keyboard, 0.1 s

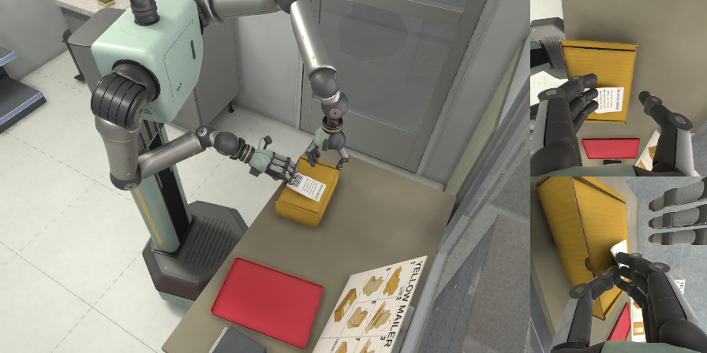R 58 990 827, 87 43 -24, 39 -90 -22, 0, tips 0 -6 145, 23 5 145, 0 8 146, -23 1 146. L 174 941 843, 0 100 -1, 90 -1 -44, 60, tips 0 40 145, 23 -39 146, 0 -38 147, -23 -39 147. Base. Camera 1934, -2 77 64, 100 3 0

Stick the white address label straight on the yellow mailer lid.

L> d2 f8 s12 x1
